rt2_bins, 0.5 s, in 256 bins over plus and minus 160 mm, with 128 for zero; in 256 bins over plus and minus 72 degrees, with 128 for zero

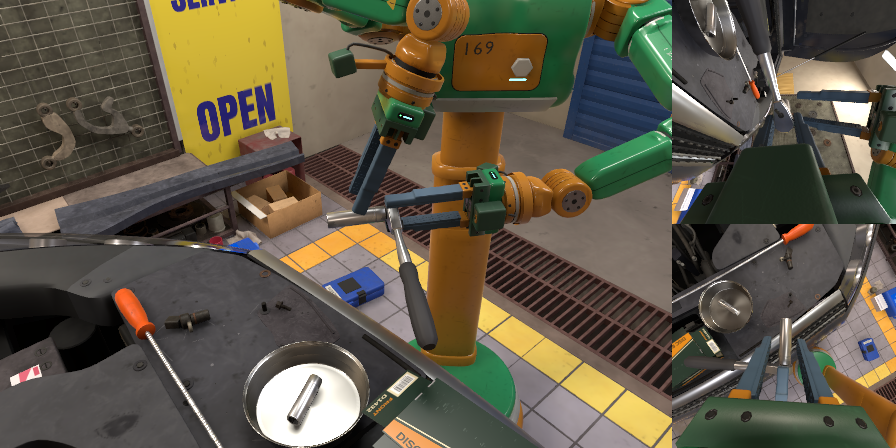R 390 -194 1033, 8 -38 -92, -98 -18 -1, 37. L 378 -150 998, 21 -98 -3, 5 -2 100, 27. Camera 941 -138 1372, -81 -13 -57, -12 99 -5

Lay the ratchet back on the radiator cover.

0 144 145 135 144 118 80 138 128 131 128 132 108 128 199
